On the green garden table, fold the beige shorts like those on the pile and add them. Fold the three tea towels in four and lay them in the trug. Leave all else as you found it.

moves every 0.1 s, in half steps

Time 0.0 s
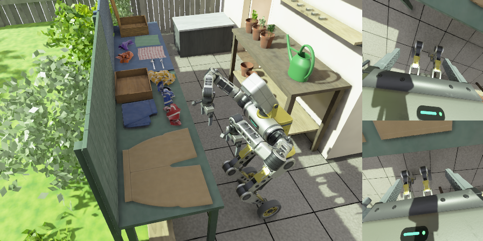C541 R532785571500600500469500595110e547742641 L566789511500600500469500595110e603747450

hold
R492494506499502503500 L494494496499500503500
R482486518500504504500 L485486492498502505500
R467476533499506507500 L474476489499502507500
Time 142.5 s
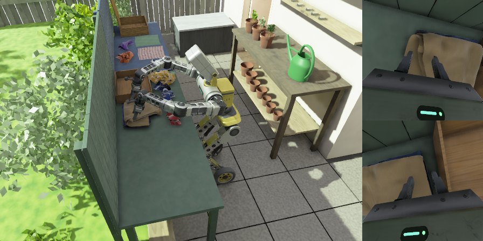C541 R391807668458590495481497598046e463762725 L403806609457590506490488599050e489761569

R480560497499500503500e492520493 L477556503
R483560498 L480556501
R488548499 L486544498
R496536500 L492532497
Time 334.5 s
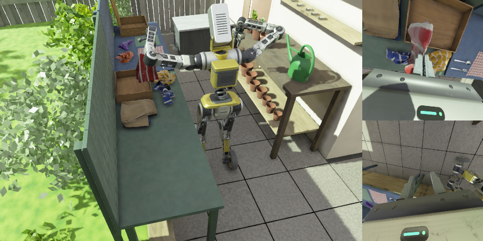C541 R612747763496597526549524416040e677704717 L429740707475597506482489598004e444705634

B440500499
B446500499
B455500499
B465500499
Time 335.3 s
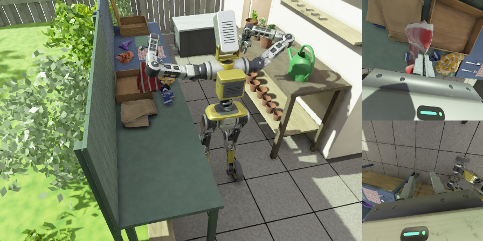C541 R617747732496597526549524416040e683704686 L435740677475597506482489598004e449705604

B476500509
B463500513
B452500516
B444499519
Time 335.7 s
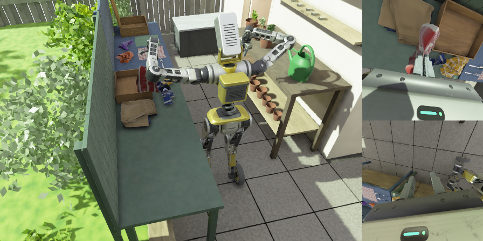C541 R616747720496597525552524418040e683704676 L435740658474597505479489597004e452705585

B439498522
B436498523
L501500497 B435499523
R498500501 B437499522
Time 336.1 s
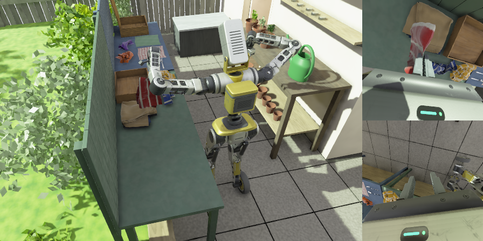C541 R615747696494597525557524421040e685704657 L439740622474597503472489595004e461705550

B441499521
B447499519
R503500501 B455499516
R501500502 L499500503 B465500512
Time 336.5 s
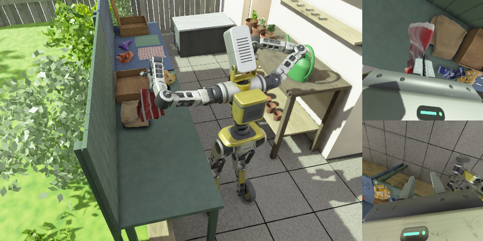C541 R615747675492597525561524425040e688704640 L444740591474597502467489594004e470705521

B477500508
B489500504
hold
hold
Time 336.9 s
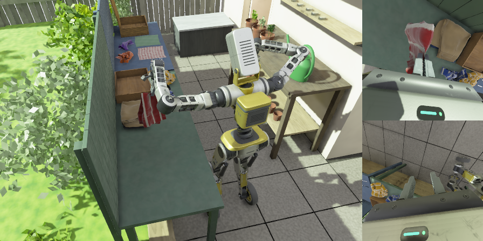C541 R616747669492597525563524426040e689704635 L446740583474597502465489593004e473705513

hold
hold
hold
hold
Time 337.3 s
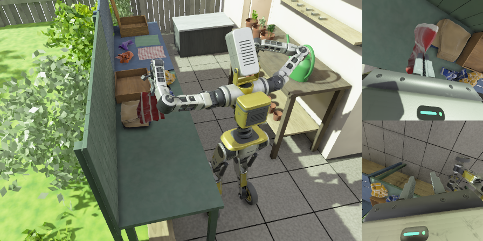C541 R616747670492597525563524426040e688704636 L446740583474597501465489593004e473705514

hold
hold
L501500502
L500500504 B500500502
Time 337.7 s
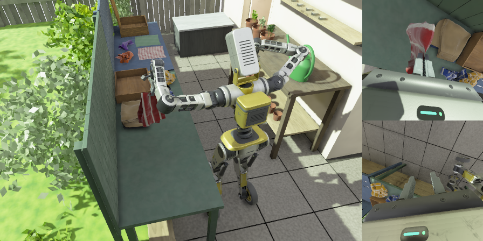C541 R616747670492597525563524426040e688704636 L446740583474597501465489593004e473705514

R498500501 L500500504 B500500504
R494500501 L500500504500502500500 B500500506
R494500501500498500500 L502498508 B500500507
R496500500 L503498510500502500500 B500500508
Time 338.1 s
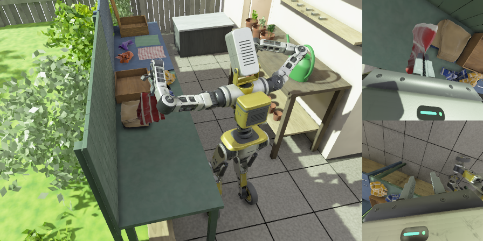C541 R613747670492597524564524427040e687704638 L445740582474597501465489593004e473705513

R496500502 L502500513500502500500 B500500509
R495500503500498500500 L502500517500504500500 B500500511
R494500501 L503500519500504500500 B500500513
R494500501 L504500521500504500500 B500500514
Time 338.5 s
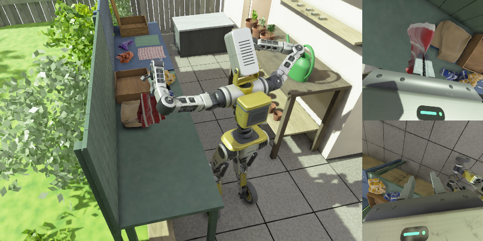C541 R608747671491597524567524430040e683703641 L445740581474597501464489593004e472706512

R496500500 L505500522500504500500 B500500515
R496500500500498500500 L505500527500504500500e494490519 B500500516
R496500500 L506500529500506500500e496484518 B500500517
R496500502 L505500531500506500500e497482520 B500500518
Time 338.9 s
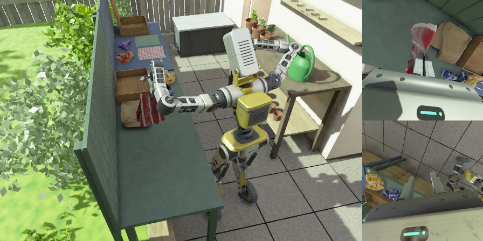C541 R602747672489597523571524434040e678703646 L445740579474597500463490592004e473704510

R496500502 L506500533500506500500e498478521 B500500519
R496500500500498500500 L505500536502508499500 B500500521
R496500500 L506498538502508499500 B500500522
R496500500 L506498538501508502500 B500500522
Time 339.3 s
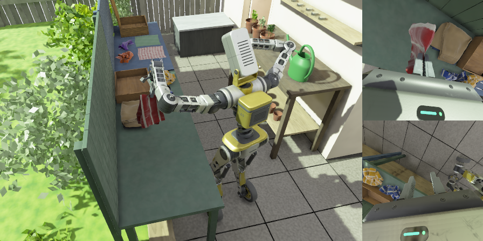C541 R594747673488597523576524439040e672702652 L445740578474597501462489592004e475699509

L508498541501508502500 B500500522
R497500499 L508500546500508500500 B500500523
L508500546500510500500 B500500524
R497500499500498500500 L508500546500510500500 B500500524
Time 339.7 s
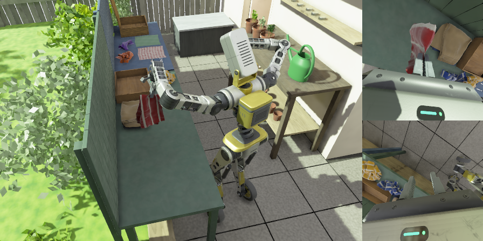C541 R585747673486597522580524445040e664702658 L445740578474596500462489592004e478693508

L508500546502510499500 B500500524
R498500501 L509500547502510499500 B500500524
L509500547500510500500 B500500525
L507498548500508500500 B500500525
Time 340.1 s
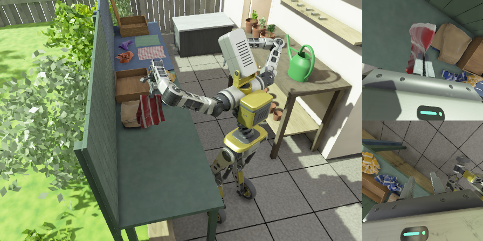C541 R576747672484597521584524451040e656702663 L445740577474597500462489592004e481688508

L507498548500510500500 B500500525
L507500548500510500500 B500500524
L507500548500510500500 B500500524
L509500547500510500500e492492538 B500500524
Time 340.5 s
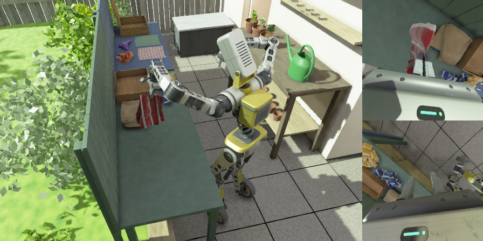C541 R568747671483597519587524458040e648702668 L445740577474597500461490592004e484684509

L509500547501510502500 B500500524
R502500499 L506500546503508501500 B500500523
R503500501 L508498546502508499500 B500500522
R503500501 L509500547500510500500 B500500521
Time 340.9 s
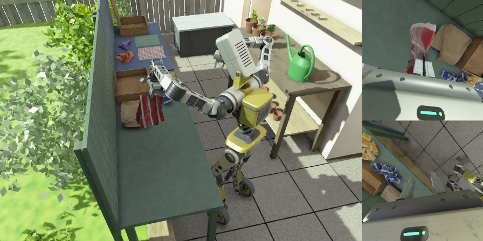C541 R560747669482597518590524464040e641702672 L445740577474597500461489591004e486682510

R503500501500502500500 L508500546500510500500 B500500521
R503500501 L506500542500508500500 B500500520
R503500501 L505498540500508500500 B500500519
R504500500 L507500539500508500500 B500500518
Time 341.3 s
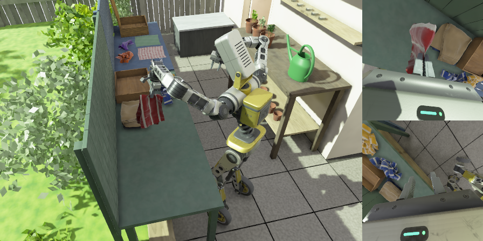C541 R554747667481597517592524469040e634702674 L445740578474597500462489592004e488681512

R505500502 L508500538500508500500 B500500517
L507500535500508500500 B500500515
R504500503500502500500 L504500534500506500500 B500500514
R505500502 L505500531501506502500 B500500513
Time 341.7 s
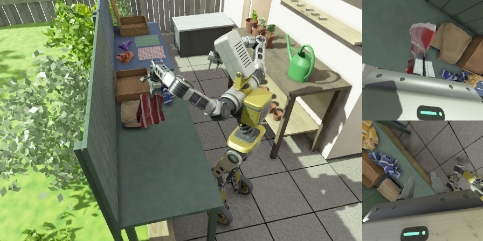C541 R549747666480597516593524473040e629703676 L445740579474597500462490592004e490680513

R505500502 L506500529500506500500e490510516 B500500512
R504500500 L504498525500506500500e487514514 B500500510
R504500503500502500500 L503500523500504500500e489512513 B500500508
R504500503 L504500521500504500500e490508512 B500500507
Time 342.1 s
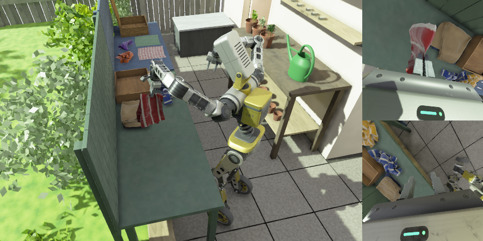C541 R547747665480597516594524475040e627703678 L445740580474597501463489592004e489682514

R505500502 L505500518e492508511 B500500506
R505500502500502500500 L503498514500502500500e496506509 B500500505
R505500502 L501500511500502500500
R505500502 L501500511
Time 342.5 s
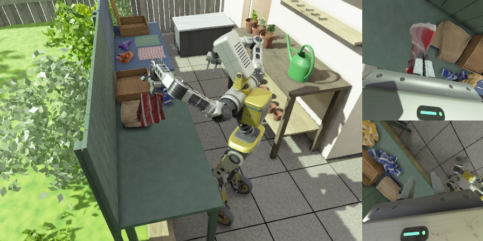C541 R547747665480597516594524475040e626704678 L445740581474597501464490593004e488683514

R505500502 L502500508500502500500
R504500503500502500500 L501500506
hold
hold
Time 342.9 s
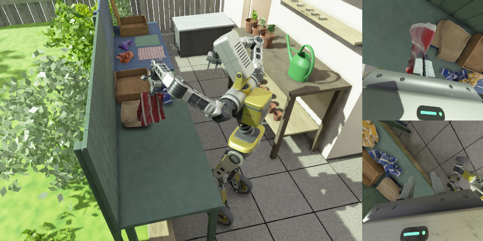C541 R547747665480597516594524474040e627704678 L446740583474597501465490593004e488683516

hold
hold
B500500504
B500500513
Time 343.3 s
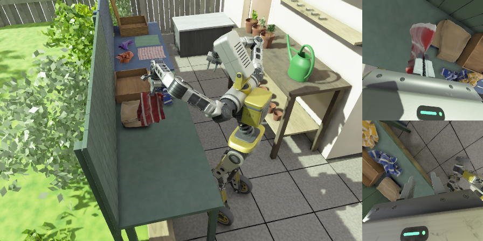C541 R547747665480597516594524474040e626704678 L446740582474597501464490593004e488683515

B500500525
L499500498 B500500537
R499500498 B500500547
L501500497 B500500556
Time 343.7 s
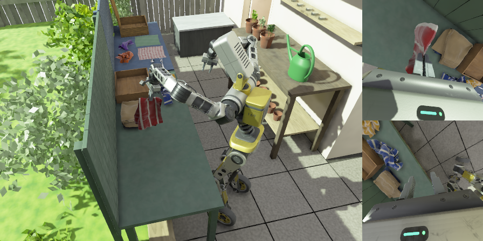C541 R536747660478597514596524484040e613704681 L444740567474597498455490589004e493683505

R497500499 L501500497 B500500563
B500500569
L499500498 B500500574
B500500578
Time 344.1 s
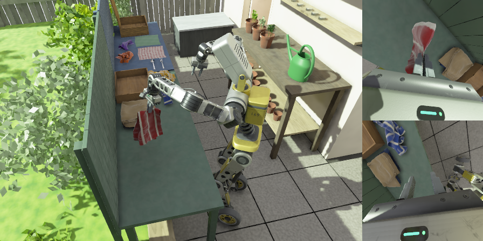C541 R516747647476597509597524504040e587704684 L445740537475597493438489578004e506683486

B500500579
B500500579
B500500576
B500500572
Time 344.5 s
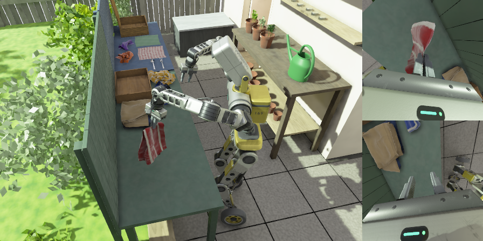C541 R497747627475597503593524527040e558704680 L454740503477597487421489561004e525683468

B500500567
B500500561
B500500552
B500500542
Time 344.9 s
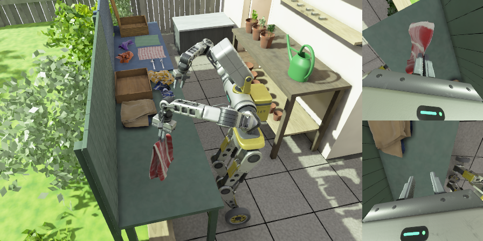C541 R486747609475597498587524543040e536704672 L466740479480597484411489545004e543683458

R501500502 L499498503 B500500532
B500500521
R501500502 L499500503 B500500510
R501500502 L499500503
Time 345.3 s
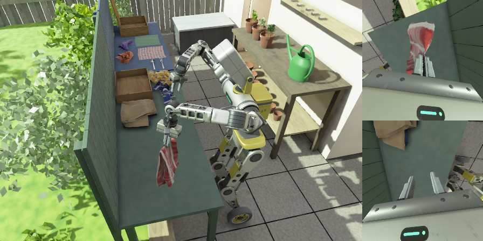C541 R482747602475597497584524549040e528704668 L472740471481597482409489539004e549683455

hold
hold
hold
hold
